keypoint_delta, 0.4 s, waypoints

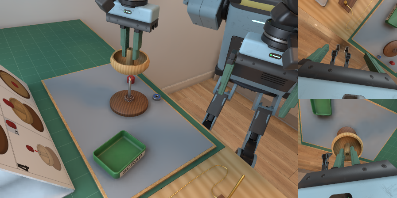R -25 248 490, -1 100 0, -92 -1 40, 19. L 233 250 334, 0 100 0, -86 0 51, 110. Base. Camera 426, 6 63 78, 100 -9 0

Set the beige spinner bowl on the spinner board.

R407562553485500506520501493 L500500500 B500500500
